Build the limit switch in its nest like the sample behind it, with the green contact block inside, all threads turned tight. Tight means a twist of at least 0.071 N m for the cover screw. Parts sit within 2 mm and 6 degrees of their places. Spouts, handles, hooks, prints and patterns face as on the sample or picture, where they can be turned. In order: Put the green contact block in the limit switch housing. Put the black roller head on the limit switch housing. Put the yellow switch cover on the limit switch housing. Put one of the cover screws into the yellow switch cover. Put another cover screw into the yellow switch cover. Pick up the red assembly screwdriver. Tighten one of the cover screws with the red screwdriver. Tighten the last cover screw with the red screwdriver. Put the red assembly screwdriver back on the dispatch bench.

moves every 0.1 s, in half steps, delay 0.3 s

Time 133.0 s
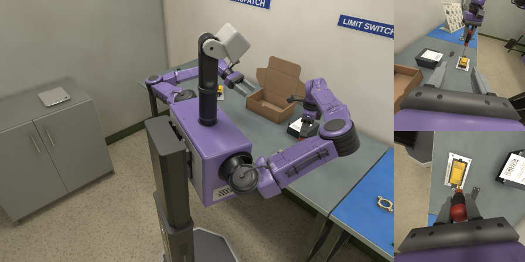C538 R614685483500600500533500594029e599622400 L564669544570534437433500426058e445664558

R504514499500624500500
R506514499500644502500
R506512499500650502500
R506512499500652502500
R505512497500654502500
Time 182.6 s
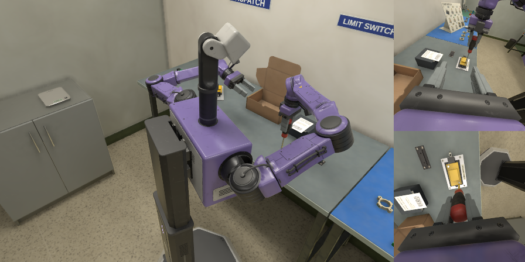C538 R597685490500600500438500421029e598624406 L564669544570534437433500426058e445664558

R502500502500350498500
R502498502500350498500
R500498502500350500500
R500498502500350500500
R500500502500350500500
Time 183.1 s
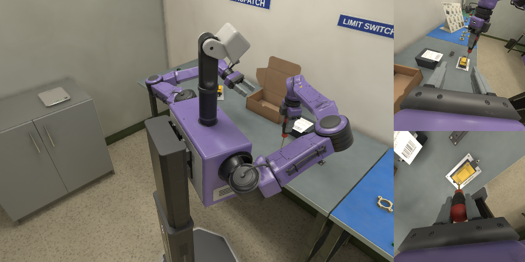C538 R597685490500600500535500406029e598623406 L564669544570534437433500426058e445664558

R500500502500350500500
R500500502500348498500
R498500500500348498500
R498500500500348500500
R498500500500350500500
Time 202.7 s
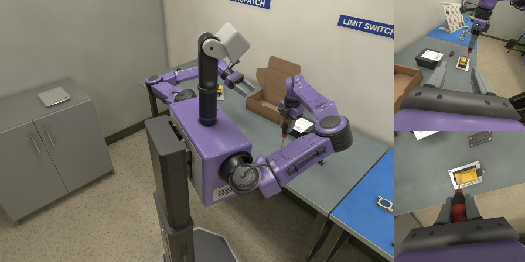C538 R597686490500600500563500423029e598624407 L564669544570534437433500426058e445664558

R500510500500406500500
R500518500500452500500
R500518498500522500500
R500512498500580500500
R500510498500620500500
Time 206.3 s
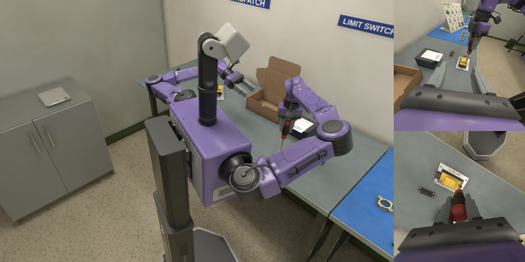C538 R597687490500600500402500520029e600628406 L563669544570534437433500426058e445664558

R500494498500386500500
R500498498498370500500
R502500498498366500500
R502500500500364500500
R502500500500364500500
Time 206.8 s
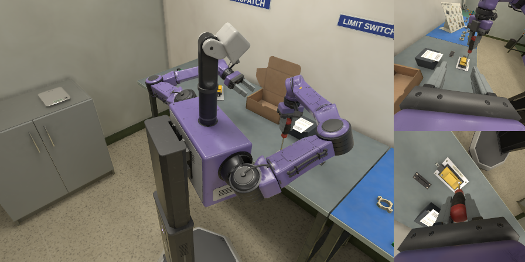C538 R597686490500600500405500470029e600626406 L564669544570534437433500426058e445664558

R502498500500364500500
R502500500500364498500
R502500500500364498500
R502500502500364500500
R500500500500364500500
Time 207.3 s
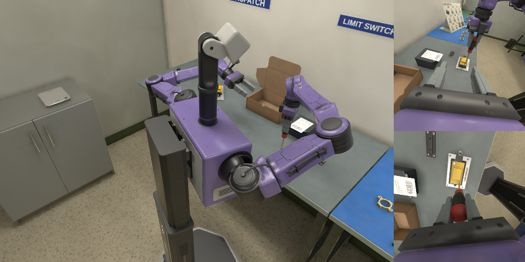C538 R597686490500600500467500406029e599625406 L564669544570534437433500426058e445664558

R500498502500364500500
R500498500500364500500
R500498502500364500500
R500500502500364500500
R500500502500364500500
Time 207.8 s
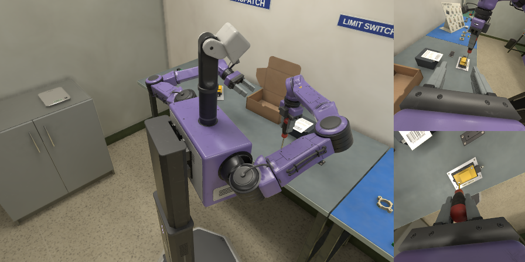C538 R597686490500600500556500417029e599624407 L564669544570534437433500426058e445664558

R500502502500370500500
R500510500500404500500
R500518500500450500500
R500518498500516500500
R500510498500572500500
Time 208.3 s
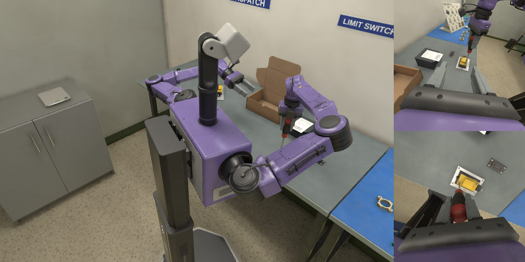C538 R597686491500600500599500484029e598624407 L564669544570534437433500426058e445664558

R500510498500608500500
R502508498500626500500
R502508498500632500500
R502508498500634500500
R500508498500632500500
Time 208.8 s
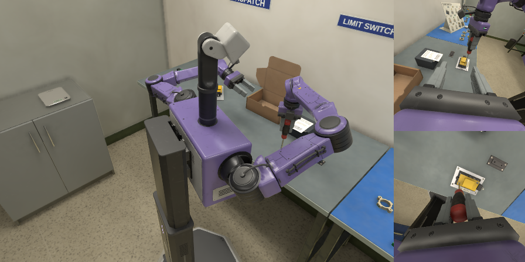C538 R597687491500600500589500454029e599625407 L563669544570534437433500426058e445664558

R500508498500626500500
R500508498500594500500
hold
hold
hold
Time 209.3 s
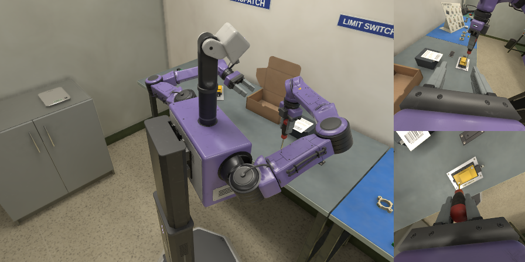C538 R597688490500600500530500405029e599626407 L563669544570534437433500426058e445664558

hold
hold
R502506498500546500500
R500506498500592502500
R500506498500630502500
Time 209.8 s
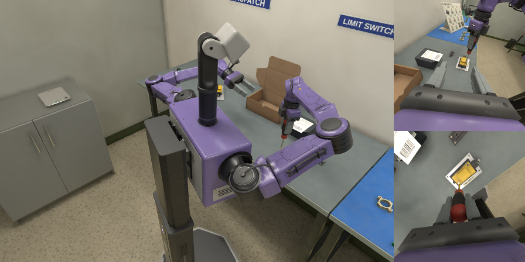C538 R597688490500600500515500401029e599626407 L563669544570534437433500426058e445664558

R500506498500644500500e500500498
R498506498500650500500
R498506498500644500500
R500506498500608500500
hold
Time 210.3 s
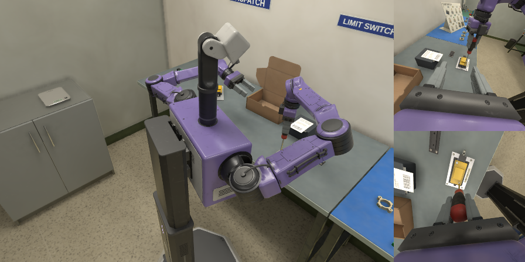C538 R597688490500600500452500412029e600627406 L563669544570534437433500426058e445664558

hold
hold
hold
hold
R500504500498494500500 L505502497
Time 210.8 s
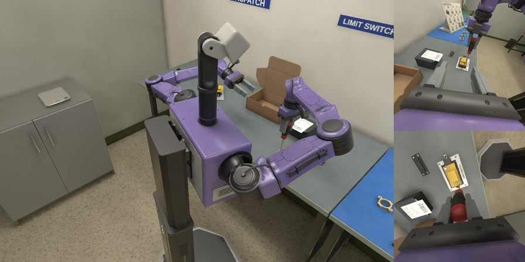C538 R597688490500600501413500451029e600627406 L563669544570534437433500426058e445664558

R500500500498486500500 L512506492
R500486500498486500500 L523510480
R500470498498484500500 L531516472
R500468498500456500500 L537518463
R500478500500418500500 L537518463
R500492500500388500500 L532516468
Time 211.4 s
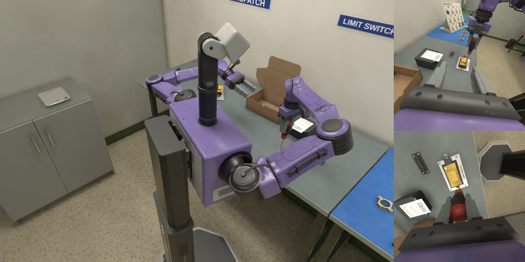C538 R597687490500600500416500446029e599626406 L565670542570534437433500426058e447663559

R500498500500374500500 L525512479
R500500500500368500500
R500498500500366500500
R500498500500366500500
R500498500500366500500
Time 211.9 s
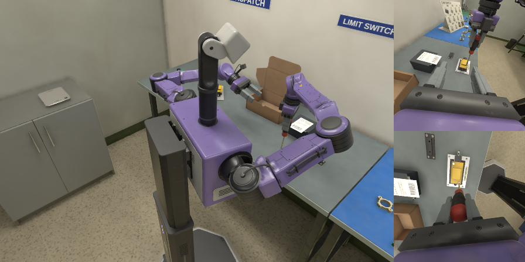C538 R597684490500600500461500408029e599624406 L572673536570534437433500426058e451662562

R500500500500366498500
R500500500500372500500
R497500503504406501500
R496498509507446506500
R491498521513478513500
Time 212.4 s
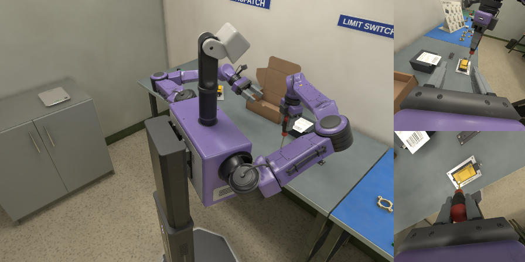C538 R597683490500600500549500413029e598623406 L572673536570534437433500426058e451662562

R486496534518494520500 L500500498
R482494545523500527500
R479494551528500531500
R478492555530500533500
R478490555532500534500
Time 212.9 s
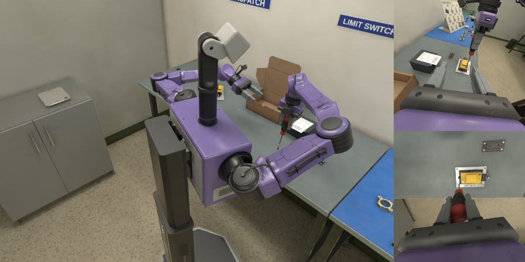C538 R595683494493600507574510434029e600627406 L572673536570534437433500426058e451662562

R480490555532502534500
R480490555532502534500
R480488555529502535500
R478488555529500535500
R478488555530500533500
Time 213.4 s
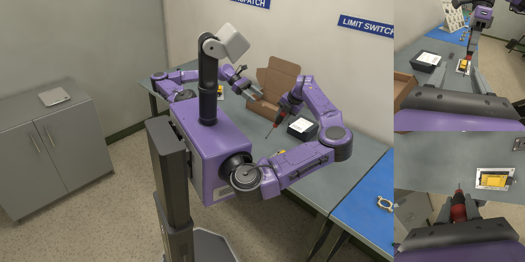C538 R591681504471592526569539438029e603637407 L572673536570534437433500426058e451662562

R478488555532500534500
R478486555532500534500
R480486553532500534500
R481486549530500533500
R484488546526500530500
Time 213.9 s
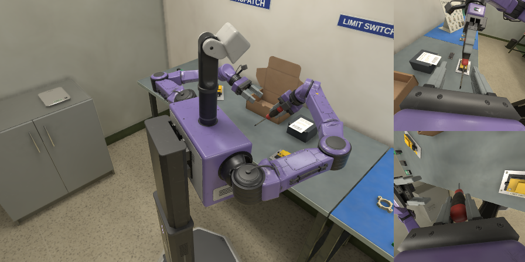C538 R587680514453578541558562448029e604646409 L572673536570534437433500426058e451662562

R486490536522500523500
R491492525515500516500 L500500498
R495494513 L506504493
R497498505503500505500 L516508485
L528514473
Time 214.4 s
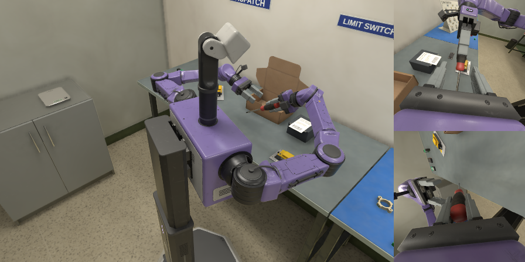C538 R583677525438556555542583463029e604658413 L572673536570534437433500426058e451662562

L539518463
L544522458
L543522460
L534516468
R500498500 L524512477
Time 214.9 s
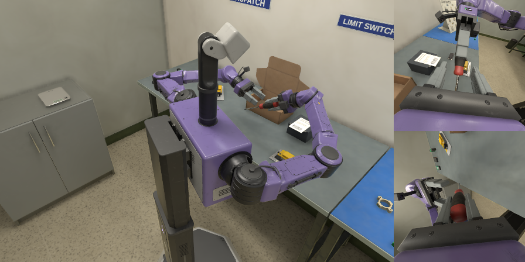C538 R583677526436553556539585464029e603659413 L577675532570534437433500426058e456660565

L513506487
hold
hold
hold
L500500500500500500460
